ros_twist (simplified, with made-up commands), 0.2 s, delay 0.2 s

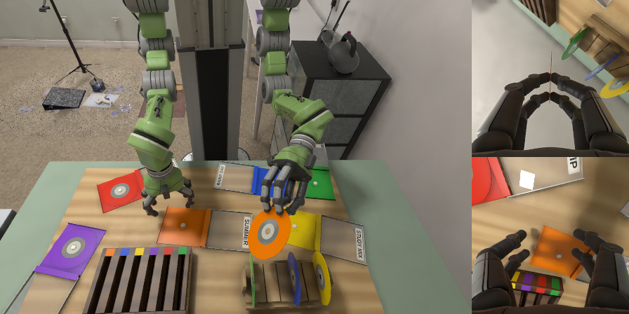R 524 -212 54, 0 -1 -100, -11 99 -1, 74, tips 19 -45 147, 18 45 147, -18 45 147, -18 -45 147. L 676 26 203, 75 -59 -31, 24 67 -70, 0, tips 18 6 146, 18 -6 146, -18 -7 146, -18 5 146. Base. Camera 912 -130 662, -64 17 -75, 21 98 4

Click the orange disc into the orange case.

right_twist: {linear: {x: 0.112, y: 0.166, z: -0.008}, angular: {x: -0.03, y: 0.03, z: 1.40}}
right_gripper: {position: 0.075}
right_thumb: {thumb_x: 0.000, thumb_y: 0.000, thumb_z: 0.000}
right_index: {index_x: 0.000, index_y: 0.000, index_z: 0.000}
right_middle: {middle_x: 0.000, middle_y: 0.000, middle_z: 0.000}
right_ring: {ring_x: 0.000, ring_y: 0.000, ring_z: 0.000}
left_twist: {linear: {x: 0.000, y: 0.000, z: 0.000}, angular: {x: 0.00, y: 0.00, z: 0.00}}
left_gripper: {position: 0.000}
left_thumb: {thumb_x: 0.000, thumb_y: 0.000, thumb_z: 0.000}
left_index: {index_x: 0.000, index_y: 0.000, index_z: 0.000}
left_middle: {middle_x: 0.000, middle_y: 0.000, middle_z: 0.000}
left_ring: {ring_x: 0.000, ring_y: 0.000, ring_z: 0.000}
cmd_vel: {linear: {x: 0.000, y: 0.000}, angular: {z: 0.00}}
